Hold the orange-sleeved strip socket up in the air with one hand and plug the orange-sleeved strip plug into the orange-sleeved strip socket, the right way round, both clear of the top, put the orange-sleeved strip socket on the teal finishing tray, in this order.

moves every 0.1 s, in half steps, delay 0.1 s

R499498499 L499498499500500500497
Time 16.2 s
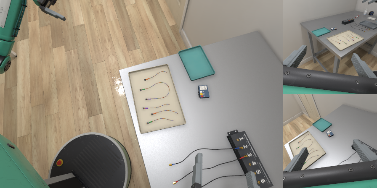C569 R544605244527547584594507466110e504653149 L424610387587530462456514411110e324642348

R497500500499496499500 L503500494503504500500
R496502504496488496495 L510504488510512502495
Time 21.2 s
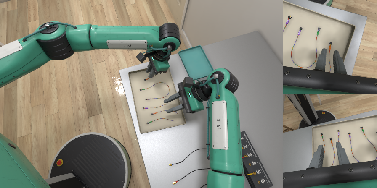C569 R516650293427567486481500598030e538614209 L498658334468594488466500594017e422601337

L485524495500496500500
L487522495
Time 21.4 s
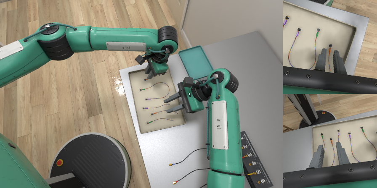C569 R516650293427567486481500598030e538614209 L497661334468594488464500593017e421603338

L492520497500498500500
L493516498
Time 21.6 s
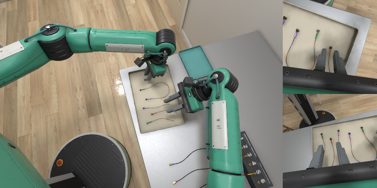C569 R516649293427567486481500598030e538614209 L495664333468594488464500593017e420604338

L494514500
L496512498
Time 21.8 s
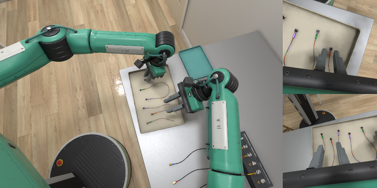C569 R516650293427567486481500598030e538614209 L495666333468594487463500593017e420606338

L497510500
L497506500
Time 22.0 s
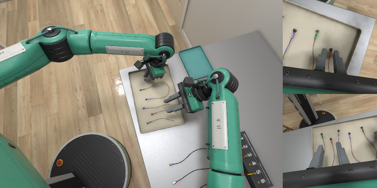C569 R516650293427567486481500598030e538614209 L495668333468594487463500593017e420606338

hold
hold
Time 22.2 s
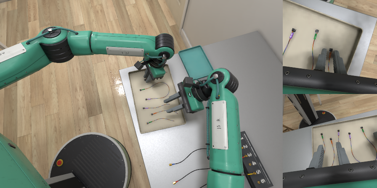C569 R516650293427567486481500598030e538614209 L495669333468594487463500593017e420607338

hold
L497500500
L497502500
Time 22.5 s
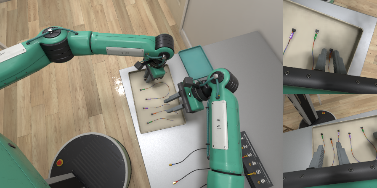C569 R516650293427567486481500598030e538614209 L495669333468594488463500593017e420607338

hold
hold
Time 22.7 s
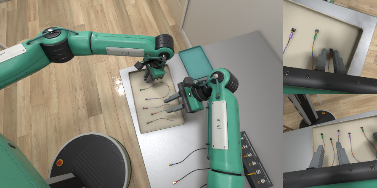C569 R516649293427567486481500598030e538614209 L495669333468594487463500593017e420607338

L497502500
L497504500
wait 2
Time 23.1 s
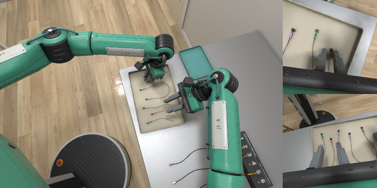C569 R516649293427567486481500598030e538614209 L495669333468594487463500593017e420607338

L497500500
L497498500
L499496501
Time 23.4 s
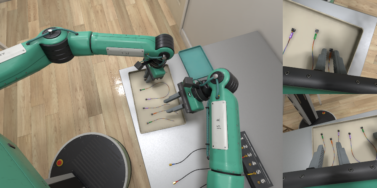C569 R516650293427567486481500598030e538614210 L495669333468594487463500593017e420607338

hold
L497498500
